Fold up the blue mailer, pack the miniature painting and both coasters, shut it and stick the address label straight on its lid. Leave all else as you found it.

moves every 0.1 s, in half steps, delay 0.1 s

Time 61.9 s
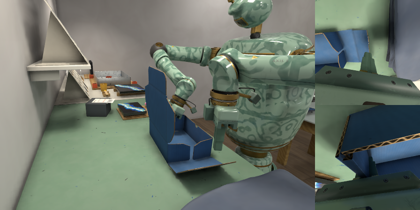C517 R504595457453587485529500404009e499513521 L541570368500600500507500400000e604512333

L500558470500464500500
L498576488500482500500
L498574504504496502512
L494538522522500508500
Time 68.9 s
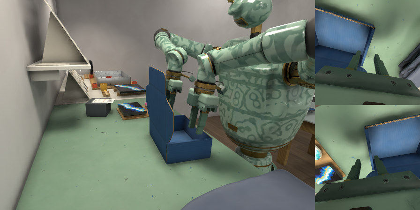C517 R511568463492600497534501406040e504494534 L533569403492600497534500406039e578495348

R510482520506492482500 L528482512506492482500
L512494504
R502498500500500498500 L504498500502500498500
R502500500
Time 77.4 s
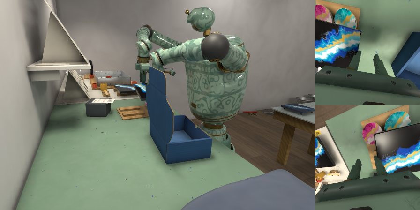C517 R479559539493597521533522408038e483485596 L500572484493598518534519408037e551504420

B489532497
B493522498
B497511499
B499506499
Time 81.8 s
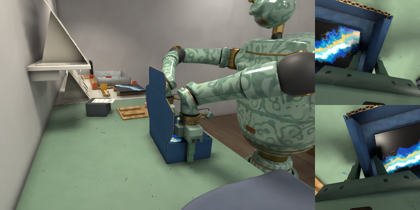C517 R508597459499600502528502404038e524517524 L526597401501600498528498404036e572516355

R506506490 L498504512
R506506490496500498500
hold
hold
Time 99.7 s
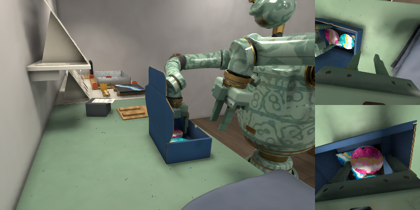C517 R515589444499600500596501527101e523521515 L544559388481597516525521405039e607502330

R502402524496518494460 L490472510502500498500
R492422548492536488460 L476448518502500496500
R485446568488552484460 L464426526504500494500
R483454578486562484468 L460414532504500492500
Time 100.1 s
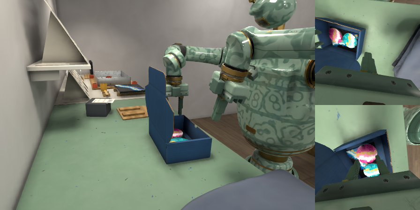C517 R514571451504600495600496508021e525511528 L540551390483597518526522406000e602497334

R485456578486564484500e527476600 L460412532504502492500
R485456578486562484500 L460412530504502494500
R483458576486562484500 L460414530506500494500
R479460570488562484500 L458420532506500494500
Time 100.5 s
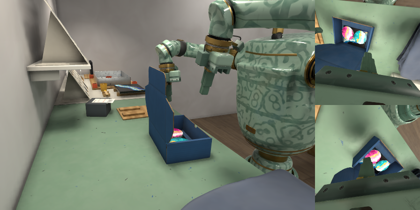C517 R511561468510597480592483464000e532507549 L532532397488597522526524407000e593487343

R471462560490562484500 L452430534504502494500
R456470538496558486500 L444452537502500496500
R442478515502554486500 L436474537502500498500
R432484493508548488500 L432496535
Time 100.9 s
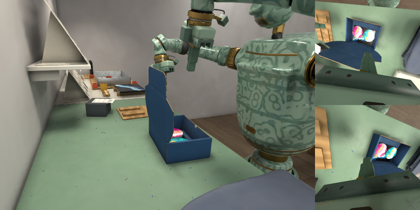C517 R503554478508595470565472429000e535505556 L521519405493597524527526407000e583482357

R428488483512546488500 L430506535e443522561
R426488479512544490500 L430510537e441536563
R432488481510540492500 L436512537e445538565
R458492488506526496500 L460508522e464528542
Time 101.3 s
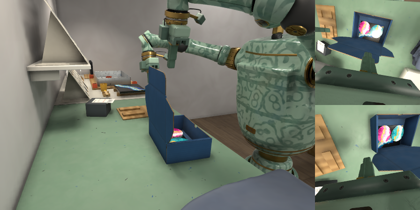C517 R487551475508596474534473410000e530501542 L506520412493597525526526407000e571487371

R486496494 Le488512512
R500498498
hold
R500500500502500500500
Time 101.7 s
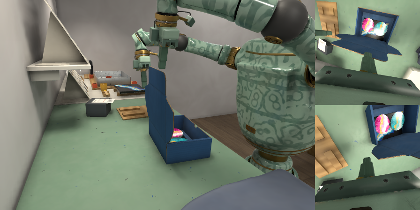C517 R484551474507597475527474407000e530500540 L502520414493597525526526407000e569489372

hold
R502498500500500500500 L500500500
L498498500
R502500500
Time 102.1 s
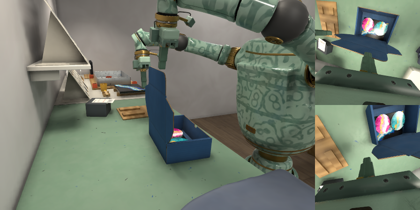C517 R483551474507597475527475407000e530500540 L502521414492597525527526407000e569489373

hold
hold
hold
L502500498
L500504498
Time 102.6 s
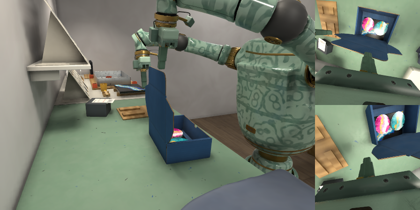C517 R483551474507597475527474407000e530500540 L502520414492597525527526407000e569489373

L498508496e496514496
L496508496e492520498
L496508496
L502498500
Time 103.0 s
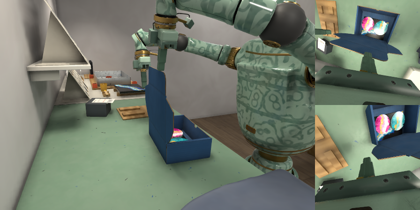C517 R483551474507597475527474407000e530500540 L501522413492597525526526407000e568492373

hold
hold
hold
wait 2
L500500500500498498500
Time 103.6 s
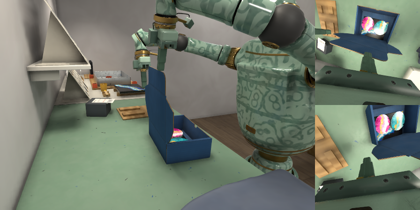C517 R483551474507597475527474407000e530500540 L501522413492597525527526407000e568491372

L500502500
L512504502
L528504508e508508472
L536504510
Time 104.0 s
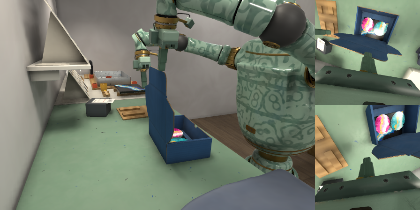C517 R483551474507597475527474407000e530500540 L504522414493597525528526407000e569492370

L536508510
L530520508
L524532506
L518544504
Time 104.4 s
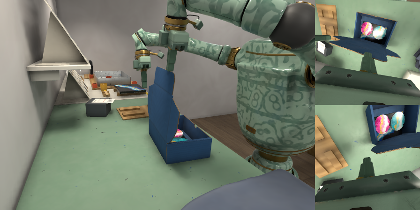C517 R484550474507597475527474407000e530500540 L510523416492596525527526408000e571492365

L512558502500500498500
L506574500
L500582498
L506554500
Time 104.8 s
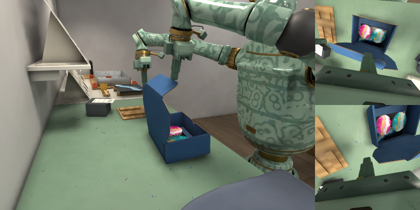C517 R483551474507597476527475407000e529501540 L512535416493596525528526408000e572498360

L512540504
L506542502
L498536498
L500486498
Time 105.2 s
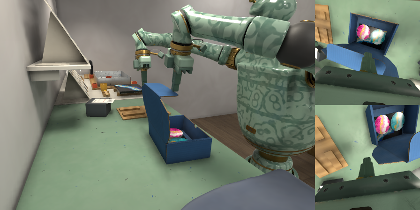C517 R483551474507597475527475407000e530500540 L513541417493597525528526408000e572502358

L508432496
L510406488
L508412474
L503450444
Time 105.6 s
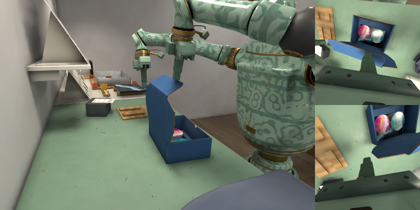C517 R484551474507597475527474407000e530500540 L515525414493597525528526408000e574493360

L503488414
L503508398
L501514400
L497530410
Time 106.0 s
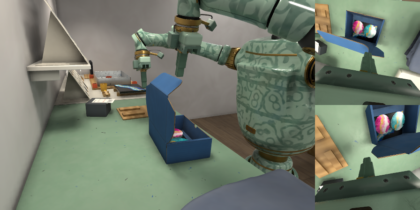C517 R483551474507597475527475407000e530500540 L515525394493596526528527408000e580495351

L493546422
L489568436
L485582450
L484590460
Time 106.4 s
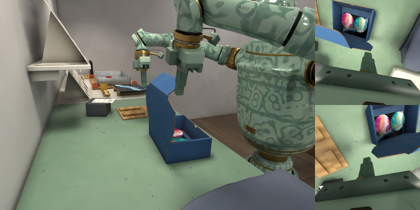C517 R483551474507597475527474407000e530500540 L513541379493596525528526408000e583505345

L486584462
L492552476
L500518492
L502500502
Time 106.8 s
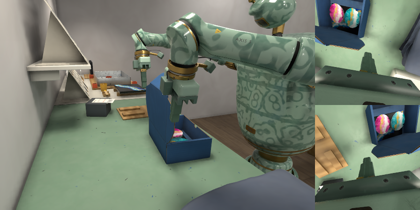C517 R483551474507597475527475407000e530500540 L511551375493597525528526408000e583512343

hold
hold
hold
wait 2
L502498502
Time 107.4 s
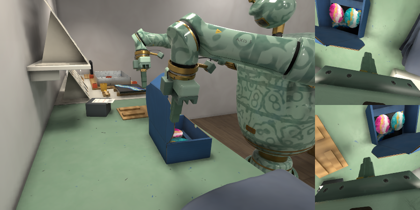C517 R483551474507597475527475407000e530500540 L511551375493597525528526407000e583512343

hold
L502498500
hold
R502498494 L506498506
R506498480500498500500 L512498518
R512498476500496500500 L516498524
R520500482 L516498524
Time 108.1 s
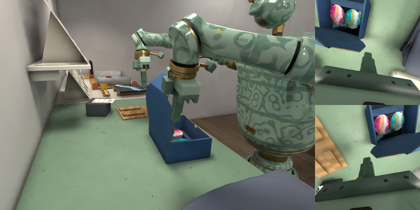C517 R484551471507597476528475407000e529500538 L513550377493597525528526408000e584511342

R526500490496500498500 L518500522502500500500
R534498498490500498500 L526500522508500502500
R542498498488500496500 L532500526512500504500
R546498492488500496500 L536500534512502504500
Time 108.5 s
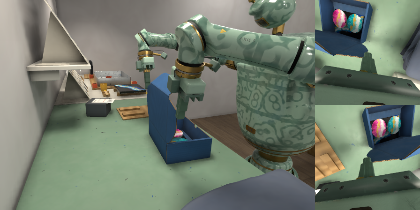C517 R490551470508596472528471408000e531501543 L517551381492596528528529408000e588512339

R548498486490500496500 L532498538510502502500
R546498480 L526500542
R538500474 L518500544
R530500466 L508500546
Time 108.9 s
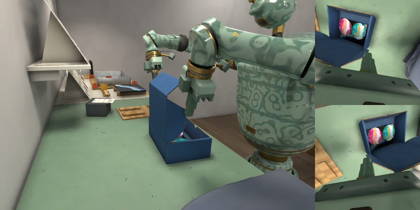C517 R499551467510594468527466410000e532501546 L523551388490594532527533410000e590513337

R522500460 L496502546502500500500
R514502456 L486502544
R502502478 L490502520
R490500526 L506500474
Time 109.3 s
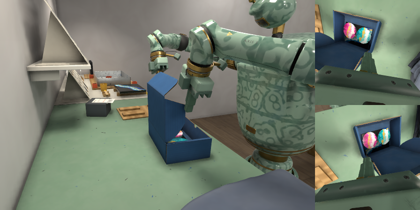C517 R503551459510594467527466410000e530500542 L522551397491594533527534410000e586512340

R479498556 L513500442
R465496562e512504532 L503498428
R464498546 L495498440
R480500522 L496500470
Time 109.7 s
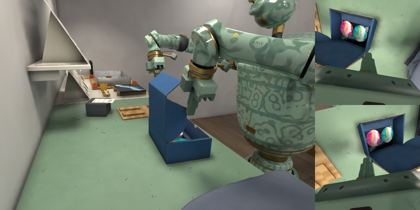C517 R497551470510594467527465410000e532501548 L523551385490594533527534410000e592513336

hold
hold
hold
R484498482496510496500 L474498506508492498500
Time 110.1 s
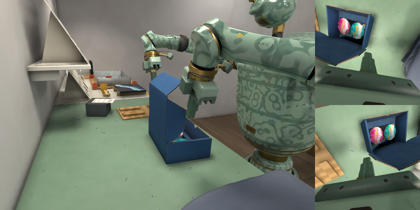C517 R496551471510594467527466410000e532501548 L523551383490594533527534410000e592513336

R468500462490520490500 L448498515514482496500
R468502454490520488500 L444500523514482496500
R480500454492514492500 L456500530510488498500
R498496460 L476498534
